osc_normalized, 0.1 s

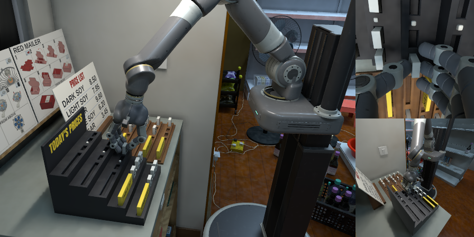R 647 206 974, 20 -2 -98, 97 -13 20, 9, tips 0 -16 175, 30 14 178, 0 16 178, -30 14 178. Base. Camera 478 1088 1541, -1 -89 -46, -100 -1 4

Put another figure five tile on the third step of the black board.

[0.000, 0.000, 0.000, 0.000, 0.000, 0.000, 1.00, 0.000, 0.000, 0.000, 0.000, 0.000, 0.000, 0.000, 0.000, 0.000, 0.000, 0.000, 0.000, 0.000, 0.000, 0.000]
